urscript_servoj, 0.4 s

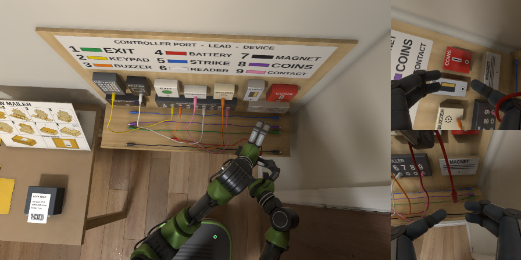R joints 19 -17 122 55 -71 45, 527 -253 177, 86 -7 -51, -3 -100 8, 29, tips 0 -24 129, 12 22 130, -12 22 131. L joints -44 24 96 -5 -78 21, 627 -237 327, 88 -45 -14, -20 -9 -98, 48, tips 0 33 129, 12 -32 131, -12 -32 131. Torso joints 691. Base. Camera 394 -37 1268, 22 3 -98, 5 -100 -2
servoj([0.3313, -0.3013, 2.1367, 0.9620, -1.2429, 0.7878]) # right
rq_move(197) # right
set_thumb([0.000, -0.024, 0.129]) # right
set_index([0.012, 0.022, 0.130]) # right
set_middle([-0.012, 0.022, 0.131]) # right
servoj([-0.7674, 0.4239, 1.6790, -0.0905, -1.3594, 0.3660]) # left
rq_move(158) # left
set_thumb([0.000, 0.033, 0.129]) # left
set_index([0.012, -0.032, 0.131]) # left
set_middle([-0.012, -0.032, 0.131]) # left
set_torso([0.691])
set_base([0.000, 0.000, 0.0000])

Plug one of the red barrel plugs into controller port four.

servoj([0.3140, -0.2910, 2.1392, 0.9331, -1.2316, 0.8057]) # right
rq_move(196) # right
set_thumb([0.000, -0.023, 0.129]) # right
set_middle([-0.012, 0.023, 0.130]) # right
